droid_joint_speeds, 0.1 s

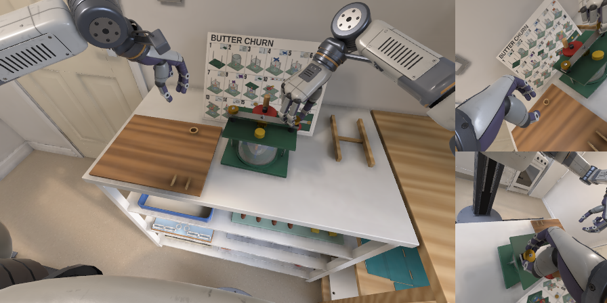R joints 89 23 -79 65 122 -98 -85, 557 -76 177, -1 0 -100, -67 74 0, 21, tips 16 28 124, 23 64 125, 6 65 125, -9 40 61, -21 40 55. L joints 102 65 -86 115 81 -70 35, 531 240 232, 0 0 -100, -95 32 0, 30, tips 15 -24 124, 24 -69 125, 6 -70 126, -10 -40 66, -21 -39 59. Torso joints 646. Base. Head 12 51. Camera 125 16 532, 62 13 -77, 21 -98 0

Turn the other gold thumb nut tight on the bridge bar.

[0.06, 0.65, -0.17, 0.94, -0.11, 1.29, 1.69, 0.94, 0.002, 0.035, -0.001, -0.005, -0.024, -0.011, -0.011, -0.023, -0.001, 0.000, 0.000, -0.009, -0.002, 0.011, -0.008, 0.01, -0.01, 0.00, -0.01, 0.01, -0.01, 0.00, 0.68, 0.000, 0.000, 0.000, 0.000, 0.000, 0.000, 0.000, 0.000, 0.000, 0.000, 0.000, 0.000, 0.000, 0.000, 0.000, -0.006, 0.000, 0.000, 0.00, 0.00, 0.00]
